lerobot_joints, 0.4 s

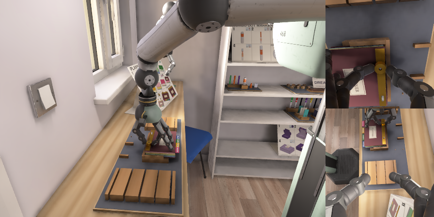R joints 102 62 -104 98 -62 32 133, 541 -245 263, 1 58 -82, 100 0 1, 31, tips 0 -25 145, 23 100 132, 0 24 147, -23 102 129. L joints 90 7 -115 74 -66 7 -31, 566 32 72, -1 0 -100, 99 -16 -1, 17, tips 0 19 144, 23 -84 143, 0 -16 147, -23 -78 145. Torso joints 856. Base. Camera 473 641 455, 7 -92 -38, -100 -7 0
{"right_j1.pos": 102.1, "right_j2.pos": 61.8, "right_j3.pos": -103.9, "right_j4.pos": 97.9, "right_j5.pos": -62.0, "right_j6.pos": 32.4, "right_j7.pos": 133.4, "right_grip.pos": 25, "right_thumb_x.pos": 0.0, "right_thumb_y.pos": -25.2, "right_thumb_z.pos": 145.1, "right_index_x.pos": 23.0, "right_index_y.pos": 99.7, "right_index_z.pos": 131.8, "right_middle_x.pos": 0.0, "right_middle_y.pos": 23.5, "right_middle_z.pos": 146.6, "right_ring_x.pos": -23.0, "right_ring_y.pos": 102.3, "right_ring_z.pos": 129.3, "left_j1.pos": 89.6, "left_j2.pos": 7.3, "left_j3.pos": -115.0, "left_j4.pos": 73.9, "left_j5.pos": -65.6, "left_j6.pos": 6.6, "left_j7.pos": -30.9, "left_grip.pos": 14, "left_thumb_x.pos": 0.0, "left_thumb_y.pos": 19.0, "left_thumb_z.pos": 144.2, "left_index_x.pos": 23.0, "left_index_y.pos": -84.3, "left_index_z.pos": 142.9, "left_middle_x.pos": 0.0, "left_middle_y.pos": -15.8, "left_middle_z.pos": 146.5, "left_ring_x.pos": -23.0, "left_ring_y.pos": -78.0, "left_ring_z.pos": 145.4, "t1.pos": 856.5, "forward.pos": 0.0, "left.pos": 0.0, "turn_left.pos": 0.0}

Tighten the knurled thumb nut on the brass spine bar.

{"right_j1.pos": 102.1, "right_j2.pos": 61.8, "right_j3.pos": -103.9, "right_j4.pos": 98.0, "right_j5.pos": -62.0, "right_j6.pos": 32.4, "right_j7.pos": 133.4, "right_grip.pos": 25, "right_thumb_x.pos": 0.0, "right_thumb_y.pos": -25.2, "right_thumb_z.pos": 145.1, "right_index_x.pos": 23.0, "right_index_y.pos": 103.7, "right_index_z.pos": 127.9, "right_middle_x.pos": 0.0, "right_middle_y.pos": 23.8, "right_middle_z.pos": 147.0, "right_ring_x.pos": -23.0, "right_ring_y.pos": 102.3, "right_ring_z.pos": 129.4, "left_j1.pos": 89.0, "left_j2.pos": 8.0, "left_j3.pos": -113.6, "left_j4.pos": 74.4, "left_j5.pos": -66.8, "left_j6.pos": 5.1, "left_j7.pos": -24.7, "left_grip.pos": 19, "left_thumb_x.pos": 0.0, "left_thumb_y.pos": 22.0, "left_thumb_z.pos": 144.2, "left_index_x.pos": 23.0, "left_index_y.pos": -87.3, "left_index_z.pos": 140.9, "left_middle_x.pos": 0.0, "left_middle_y.pos": -19.8, "left_middle_z.pos": 146.5, "left_ring_x.pos": -23.0, "left_ring_y.pos": -83.0, "left_ring_z.pos": 143.4, "t1.pos": 856.4, "forward.pos": 0.0, "left.pos": 0.0, "turn_left.pos": 0.0}
